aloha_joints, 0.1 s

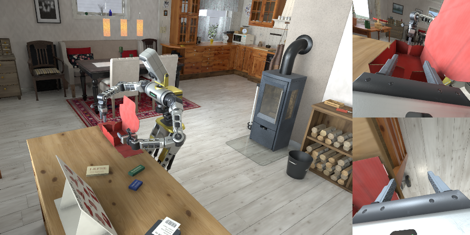R joints 59 66 -68 104 -104 88 37, 416 -333 849, 0 -1 -100, -1 -100 1, 84. L joints 27 50 -43 94 -35 61 -95, 410 105 917, 0 -100 -4, -100 1 0, 68. Torso joints 387. Base. Camera 1054 1672 1795, -53 -75 -40, -83 55 6
[0.473, 0.866, -0.758, 1.634, -0.619, 1.057, -1.665, 0.61, 1.035, 1.144, -1.180, 1.819, -1.809, 1.532, 0.644, 0.76, 0.387, 0.000, 0.000, 0.000]

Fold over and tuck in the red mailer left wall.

[0.467, 0.867, -0.764, 1.622, -0.630, 1.061, -1.672, 0.63, 1.069, 1.141, -1.157, 1.840, -1.777, 1.580, 0.661, 0.77, 0.386, 0.000, 0.000, 0.000]
